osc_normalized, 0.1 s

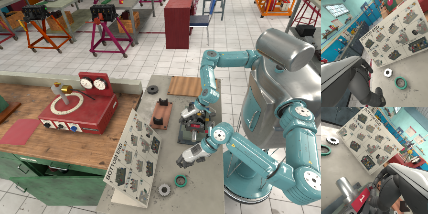R 504 100 131, 1 0 -100, 100 8 1, 6, tips 14 31 107, 18 60 109, 6 44 63. L 507 384 203, 0 0 -100, -95 -31 0, 31, tips 16 -15 108, 16 -79 109, 6 -44 74. Base. Camera 561 781 938, 9 -71 -70, -100 -6 -7

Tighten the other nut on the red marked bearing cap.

[0.000, 0.000, 0.000, 0.000, 0.000, 0.000, 0.81, 0.002, -0.011, 0.000, 0.000, 0.008, 0.001, 0.000, 0.000, 0.000, 0.000, 0.000, 0.000, 0.000, 0.000, 0.000, 0.35, 0.000, 0.000, 0.000, 0.000, 0.000, 0.000, 0.000, 0.000, 0.000, 0.000, 0.000, 0.000]
